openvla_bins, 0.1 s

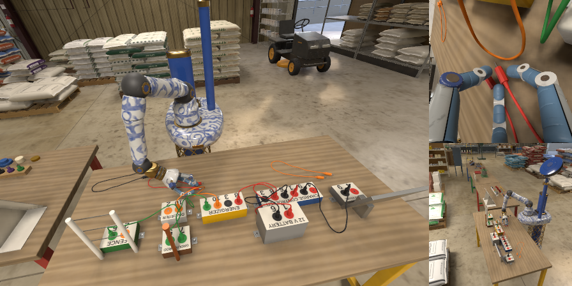R -100 205 902, 83 44 33, -55 67 49, 26, tips 0 -22 147, 19 8 146, -19 8 146. Base. Camera 714, -6 -80 -60

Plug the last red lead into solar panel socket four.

128 128 128 128 128 128 36 128 132 128 124 126 128 131 126 128 128 128 128
